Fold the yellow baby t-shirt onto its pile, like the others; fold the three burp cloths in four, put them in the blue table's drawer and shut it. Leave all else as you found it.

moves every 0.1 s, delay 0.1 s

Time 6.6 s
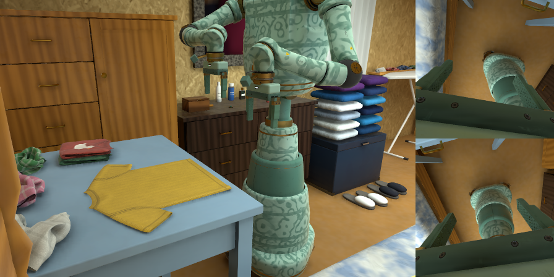C517 R505550556500600500450500587110e479491622 L542562492500600500450500586110e611524504

hold
B501501500
B504504500
B507508500
B511512500
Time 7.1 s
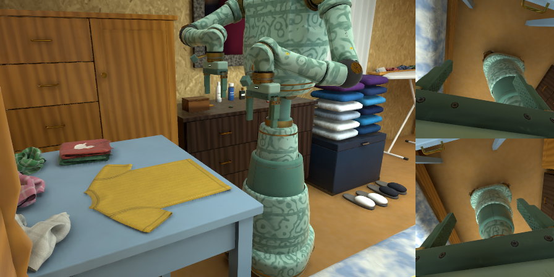C517 R505550555500600500450500587110e478491621 L542562491500600499450500586110e611524503

R500500499 B515516500
B518520499
B521523499
B524526499
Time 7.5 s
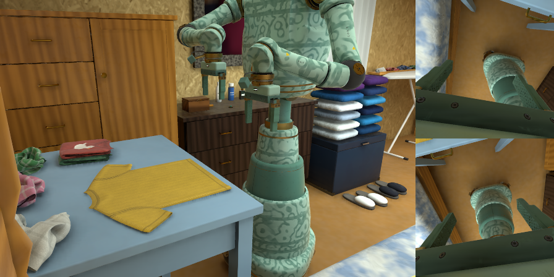C517 R502550544500600500450500587110e476491610 L539562479500600500450500586110e608524491

B527528500
B529531500
B530533499
B531534499
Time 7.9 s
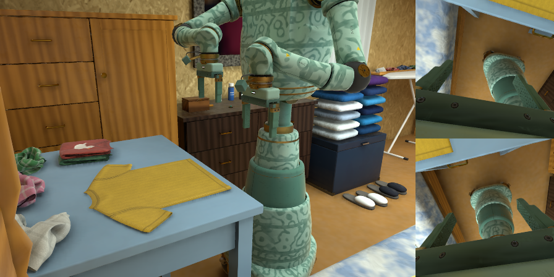C517 R498550527500600500450500587110e472491593 L535562462500600500450500586110e604524475

B532535499
B532535500
B532535500
B532534499
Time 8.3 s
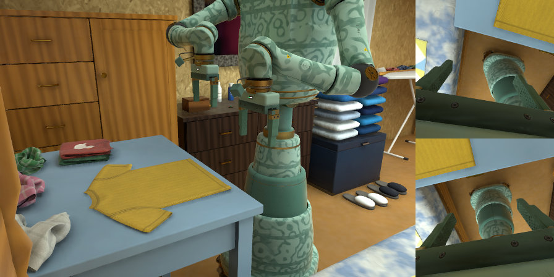C517 R495550510500600500450500587110e469491579 L531562446500600500450500587110e601524460

B531533499
B529531499
B527529499
L501499501 B524526500
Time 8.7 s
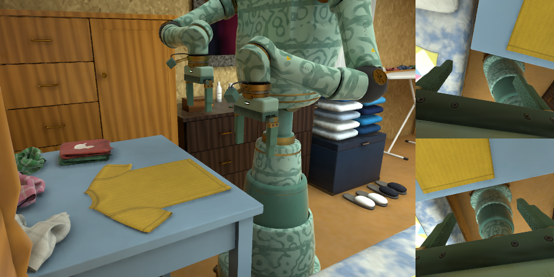C517 R490550490500600500451500587110e464491557 L526562426500600500450500587110e595524438

B521523500
B518520500
B515517499
B512512500
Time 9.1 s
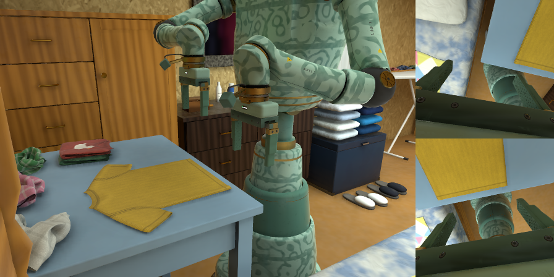C517 R487550479500600500451500587110e461491546 L524562415500600500450500587110e593524427

B508508500
hold
hold
hold
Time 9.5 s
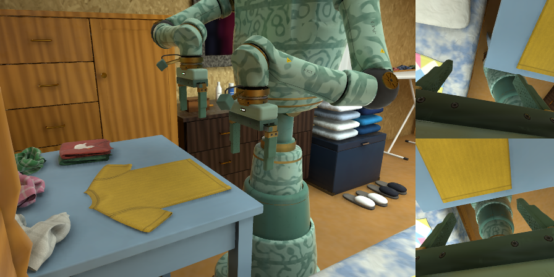C517 R486550476500600500451500587110e460491543 L523562412500600500450500587110e592524424

hold
hold
hold
hold
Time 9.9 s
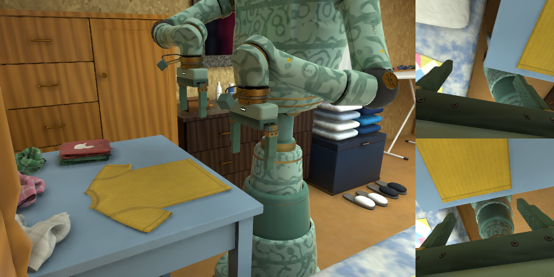C517 R486550476500600500451500587110e460491543 L523562412500600500450500587110e592524424

R492500502499500501495 L499499504500500500495
R482500503499500502486 L496499508500500500486
R471501505499500503500 L493499513
R464502506498500503491 L491499517500500500491
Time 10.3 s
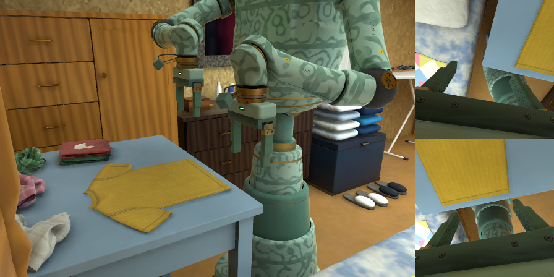C517 R480550477497600499450500587096e459490546 L522562415500600500450500587096e591525424

R460502507497500504500 L490499519
R460501507497500504491 L490499519500500500491
R460501507498500504500 L490499519
R459502506498500504491 L490499519500500500491e491498497
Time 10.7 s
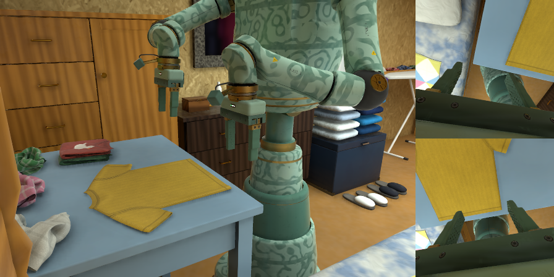C517 R465551480493600496450500587078e457490552 L518562421500600499450501587078e588525425

R459502506498500505500 L491499519e491498496
R460501506497500505491 L491499518500500500491
R460501507497500504500 L491500519
R460501507498500504491 L490499519501500501491
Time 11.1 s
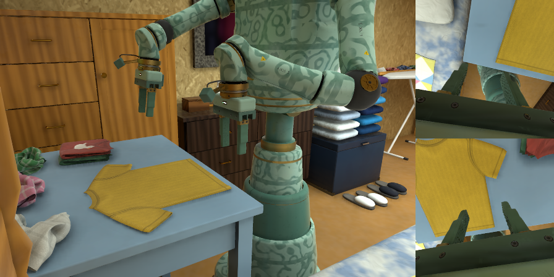C517 R448551482487599492450500587060e456490557 L514562429500600499450501587060e583525425

R460502507498500504500 L490499518e489500501
R460501506497500505493 L491499518500500500493e489497496
R463501506497500504500 L492499516e489497498
R467500505498500504496 L493499515501500500496
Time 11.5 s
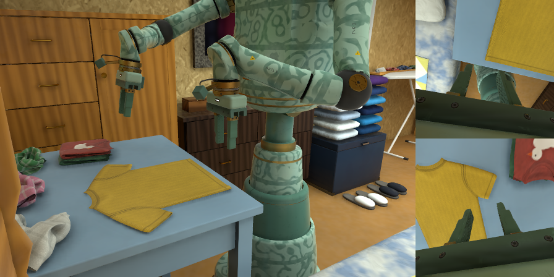C517 R431552485481598489450500587044e455489561 L510562437500600499450501587044e579525426

R474500504498500503500 L494500512
R482500503499500503500 L496500509
R490500502 L498499505
hold
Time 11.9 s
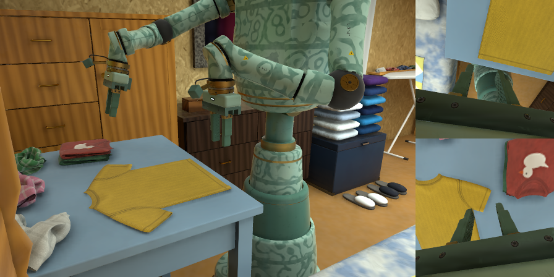C517 R421553487478597488450500587040e455489561 L507561441500600500450500587040e575525427

hold
hold
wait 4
R501499500e499503501 Le498503497
Re498505502
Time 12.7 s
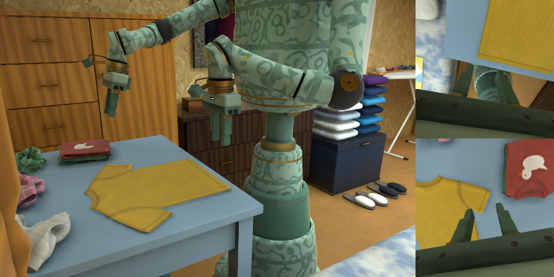C517 R421552487477597487450500587040e455489562 L507561441500600500450500587040e575526427

R500499500e497505502 Le497505494
Re497504502 Le496505493
Re497506502 Le495505491
Re496507502 L501499500e495505489
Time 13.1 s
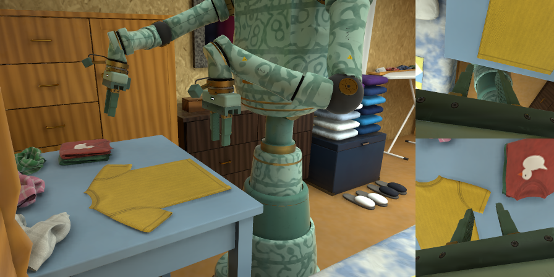C517 R421552487477597487450500587040e454491562 L507561441500600500450500587040e574527425

Re496507502 Le494505487
Re495508502 L500499500e493505486
Re495509503 Le491504483
Re494509502 Le490503481
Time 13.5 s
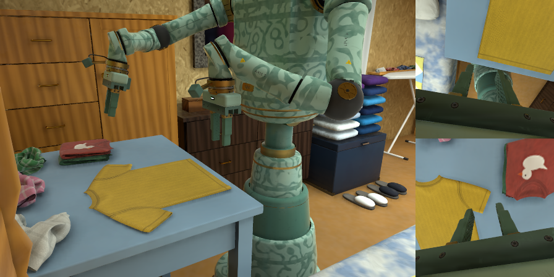C517 R421552487477597487450500587040e453494563 L507561441500600500450500587040e572530420

R500499500e494510502 Le490503481
Re494510502 Le489503480
Re493511502 Le488502480
R500499501e493511502 L501499500e488501480
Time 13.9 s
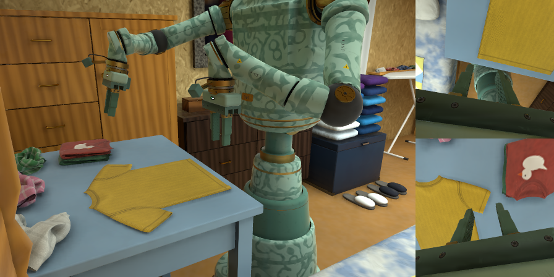C517 R421552487477597487450500587040e449499564 L507561441499600500450500587040e567532410

Re493511502 Le488501481
Re493511501 Le487500481
Re493511501 L500500500e486500482
Re492510500 Le486500483
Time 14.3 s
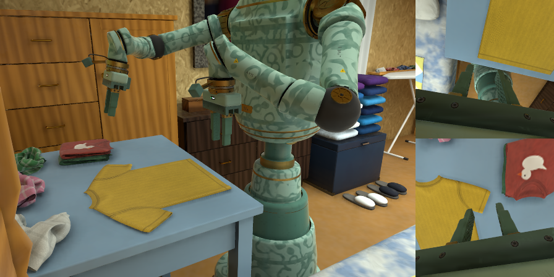C517 R421552487477597487450500587040e446504564 L507561441499600500450500587040e562532402

Re492511500 Le486501484
Re492511500 Le486500485
Re492510500 Le486500486
Re492510500 L501499500e486500487
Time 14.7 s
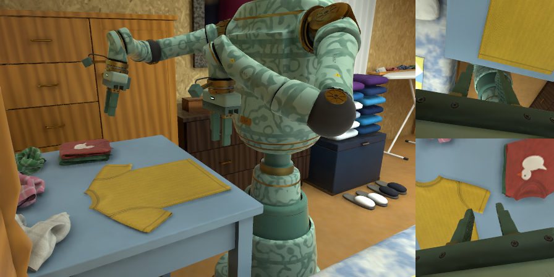C517 R421552487477597487450500587040e443509564 L507561441499600500450499587040e556532395

Re492510499 L501499499499500499500e486500488
Re493509499 Le487500489
Re493508499 L500500500500500500500e488500490
Re493508499 Le489500490
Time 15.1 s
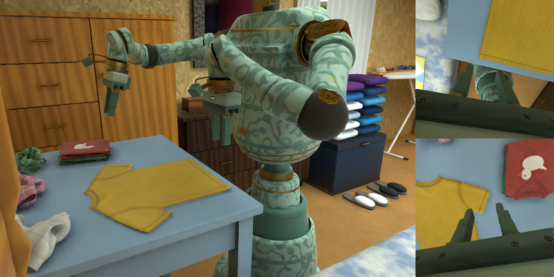C517 R421552487478597487450500587040e440512564 L507561441500600500450500587040e551532391

R500500501e493509499 Le488500490
Re493509499 Le488500491
Re493508499 Le488501492
Re493507498 Le488501493
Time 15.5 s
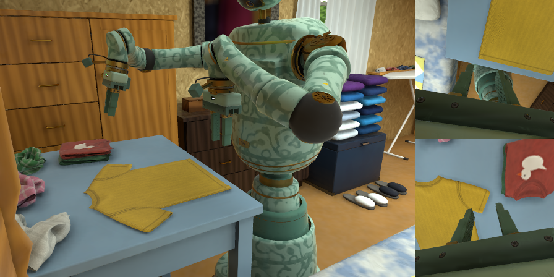C517 R421552487478597487450500587040e438515564 L507561441499600500450500587040e547532387

Re493507498 Le489501493
R500500500500499500500e493507498 Le489500493
Re493507498 Le489500494
Re493507498 Le489501494
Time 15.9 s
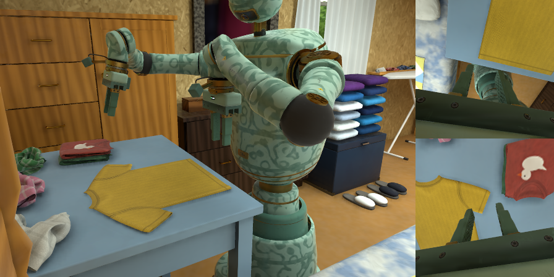C517 R421552487478597487450500586040e434519563 L507561441499600500450500587040e542533384

Re494506498 L500500500e491501495
Re496505498 Le493501496
R501500500e497504498 L501500500e495500497
Re497504498 Le495501498
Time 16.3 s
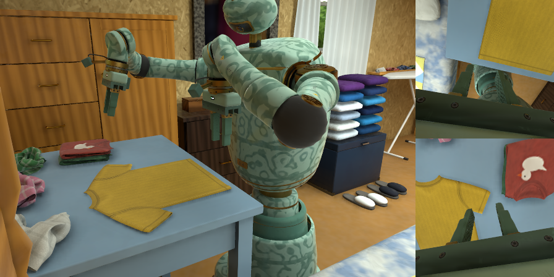C517 R421552487478597487450500586040e432521562 L507561441499600500450500587040e538533382

Re497503499 Le495501498
R500501500 L500501500
Re498503499 Le498499499
hold
